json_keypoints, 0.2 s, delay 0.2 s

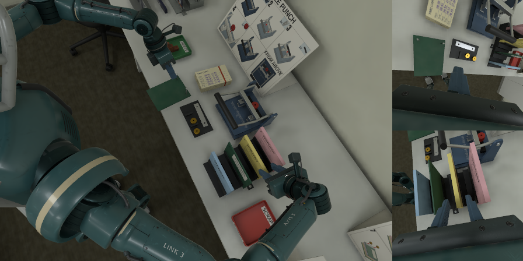R 431 -508 957, 27 52 -81, 89 -45 1, 36. L 498 -52 987, 3 -43 -90, -43 -82 38, 0. Base. Camera 113 -405 1745, 33 19 -93, 61 -79 5
{"right": {"points": [399.3, -570.3, 1054.3, 406.1, -495.3, 956.8, 456.3, -520.4, 957.1]}, "left": {"points": [493.9, -1.1, 1095.0, 493.3, -60.6, 990.4, 501.8, -44.2, 982.9]}, "base": [0.0, 0.0, 0.000]}

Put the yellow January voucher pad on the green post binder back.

{"right": {"points": [403.2, -561.4, 1022.5, 410.2, -485.9, 925.4, 460.3, -511.2, 925.5]}, "left": {"points": [494.0, -1.0, 1095.2, 493.3, -60.7, 990.6, 502.0, -43.9, 982.9]}, "base": [0.1, 0.0, 0.000]}
